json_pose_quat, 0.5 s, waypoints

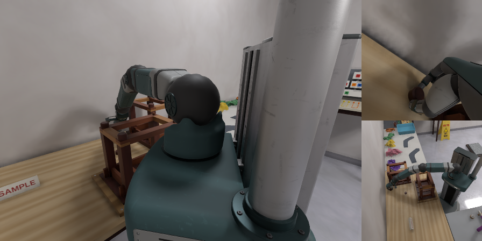R 583 -557 816, 0 0 -100, 67 -74 0, 13, tips 15 27 124, 16 66 125, 7 43 69. Base. Camera 19 363 1267, 17 -93 -33, -98 -18 0
{"arm": {"position": [0.583, -0.557, 0.816], "rotation": [0.000, -0.933, -0.359, 0.000], "gripper": 0.013, "thumb": [0.015, 0.027, 0.124], "index": [0.016, 0.066, 0.125], "middle": [0.007, 0.043, 0.069]}, "base": [0.000, 0.000, 0.000]}

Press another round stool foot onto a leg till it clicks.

{"arm": {"position": [0.583, -0.557, 0.850], "gripper": 0.000, "thumb": [0.016, 0.039, 0.121], "index": [0.017, 0.055, 0.122], "middle": [0.007, 0.043, 0.065]}}
